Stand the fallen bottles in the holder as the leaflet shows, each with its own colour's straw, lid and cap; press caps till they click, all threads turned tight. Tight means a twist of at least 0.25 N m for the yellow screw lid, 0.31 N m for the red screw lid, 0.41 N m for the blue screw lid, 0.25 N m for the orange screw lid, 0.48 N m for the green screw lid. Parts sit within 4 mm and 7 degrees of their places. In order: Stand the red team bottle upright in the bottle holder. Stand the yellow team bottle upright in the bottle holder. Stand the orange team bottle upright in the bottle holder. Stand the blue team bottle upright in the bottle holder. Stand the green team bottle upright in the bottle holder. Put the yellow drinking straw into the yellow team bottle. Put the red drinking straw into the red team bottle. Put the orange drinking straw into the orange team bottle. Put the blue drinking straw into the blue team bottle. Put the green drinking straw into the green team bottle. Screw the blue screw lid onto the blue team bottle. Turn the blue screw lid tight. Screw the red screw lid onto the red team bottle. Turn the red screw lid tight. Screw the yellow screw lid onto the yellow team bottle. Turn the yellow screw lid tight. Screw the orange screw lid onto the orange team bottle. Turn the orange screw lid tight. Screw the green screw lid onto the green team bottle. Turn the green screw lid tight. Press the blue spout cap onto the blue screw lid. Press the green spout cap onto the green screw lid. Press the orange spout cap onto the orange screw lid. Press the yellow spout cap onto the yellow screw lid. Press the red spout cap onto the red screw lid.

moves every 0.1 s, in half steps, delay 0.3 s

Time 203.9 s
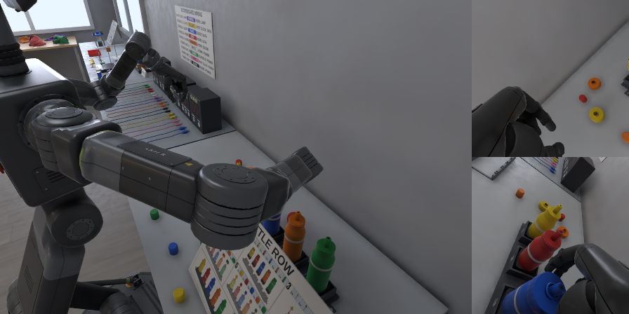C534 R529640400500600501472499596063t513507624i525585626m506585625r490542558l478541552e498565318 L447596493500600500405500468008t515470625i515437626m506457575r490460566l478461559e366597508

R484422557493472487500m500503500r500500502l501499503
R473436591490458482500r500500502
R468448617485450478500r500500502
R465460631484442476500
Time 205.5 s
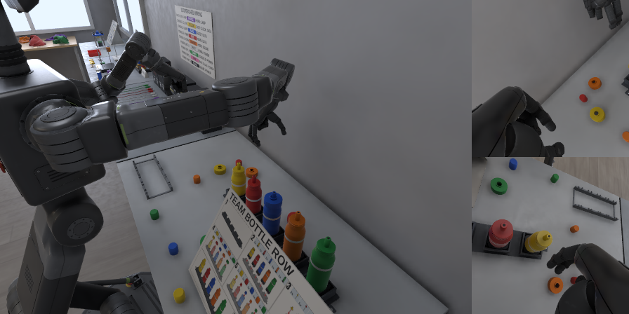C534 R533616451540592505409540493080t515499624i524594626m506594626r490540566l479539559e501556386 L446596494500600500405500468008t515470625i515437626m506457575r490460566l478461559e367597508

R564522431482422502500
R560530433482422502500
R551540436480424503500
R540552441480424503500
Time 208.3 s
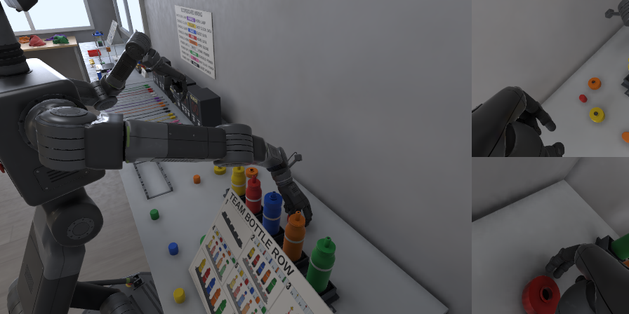C534 R553678417500600499562499422062t515509624i524586626m506585626r490540566l479539559e499583385 L447596493500600500405500468008t515470625i515437626m506457575r490460566l478461559e366597508

Rt500504500i500495500m500494500
Rt500499500i500495500m500499500
Ri500495500
Rt501514499i499494499m500493498r500500499l500500499
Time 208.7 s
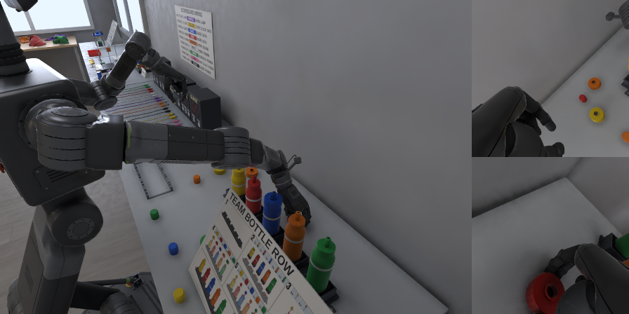C534 R553680417500600500562499421053t515512624i524580626m506579626r490540566l479539559e497586386 L446596493500600500405500468008t515470625i515437626m506457575r490460566l478461559e366597508

Rt502531494i499489498m500485496r500500497l500500497
Rt504541489i498483497m499481494
R499476499t503539489i498482496r500500497l501501497
R497440500500498500500t503539488i498480495m499479493r500500497l501501497
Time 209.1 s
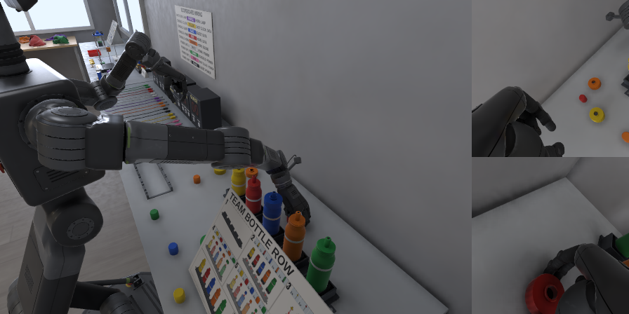C534 R553680417500600500562499422050t515513624i524577625m506577625r490540565l479539559e497586386 L447596493500600500405500468008t515470625i515437626m506457575r490460566l478461559e366597508

R493402507500494500500
R480378517500488500500r500500497l500500498
R471370527501480501500
R464368535500472503500i497480496r500501497l500500498
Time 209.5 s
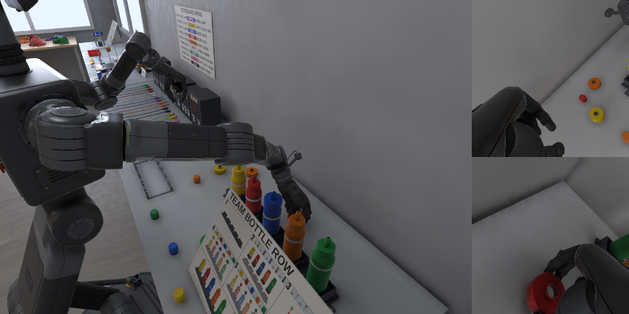C534 R553673418501600500563499422048t515515624i524577625m505577625r491540561l479540555e499582384 L447596494500600500405500468008t515470625i515437626m506457575r490460566l478461559e366597508

R460370542499462501500
R456372549499450501500
R451378553500440500500r499501499l500501499
R444388552500432500500e497426472
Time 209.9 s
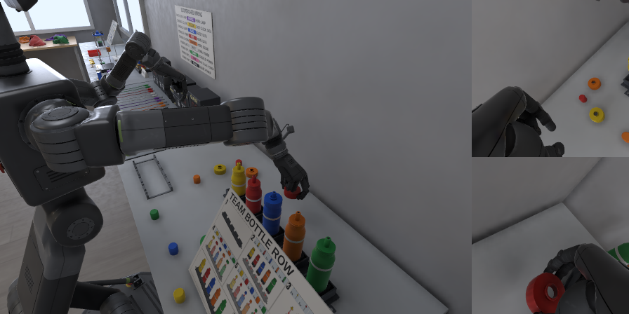C534 R548648423500600500574500432048t515515624i524577625m505577625r491540558l479540553e505563376 L446596493500600500405500468008t515470625i515437626m506457575r490460566l478461559e366597508

R430412532500428500500
R412448496500426500500r500502499l500501499
R409488462500432500500
R414510448501438501500e505518402
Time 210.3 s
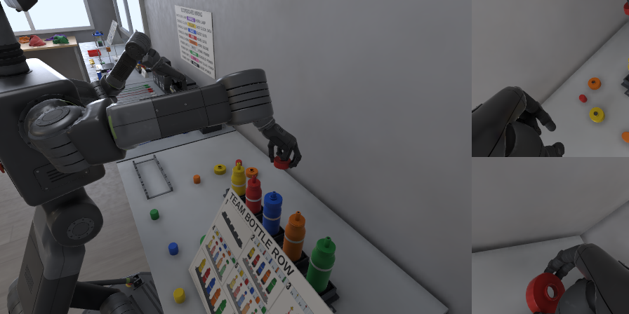C534 R538625434501600500595499468048t515515624i524577625m505577625r490541557l478541552e505548370 L447596493500600500405500468008t515470625i515437626m506457575r490460566l478461559e366597508

R431528453501448501500e506534411
R453544465501458501500e503540436
R473540482500470500500e502532460
R486524492500484500500
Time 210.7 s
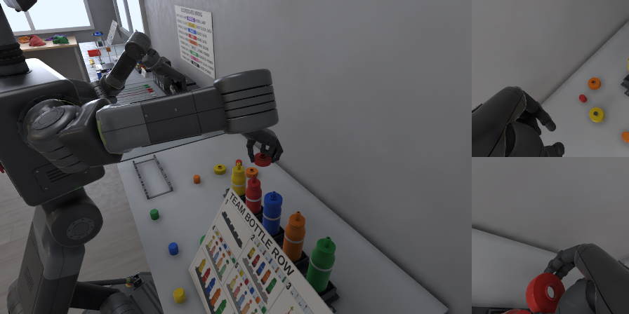C534 R521623427501600500599499513048t515515624i524577625m505577625r490543556l478542551e505543353 L446595493500600500405500468008t515470625i515437626m506457575r490460566l478461559e366597508

hold
Rt502539488m501479493
hold
R499498499
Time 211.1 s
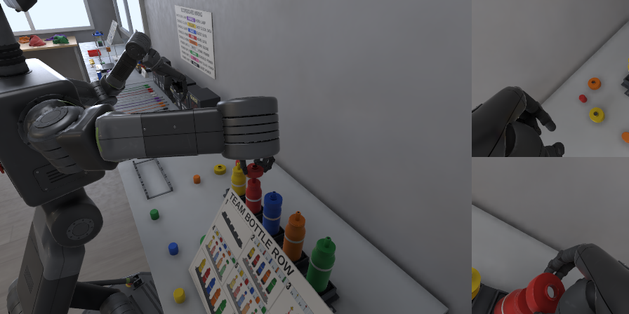C534 R516629424501600501595499531048t515515624i524577625m505577625r490543556l478542551e506550344 L447596493500600500405500468008t515470625i515437626m506457575r490460566l478461559e366597508

R499504499499500501500
R497512497
R496528499499500501500
R496540499
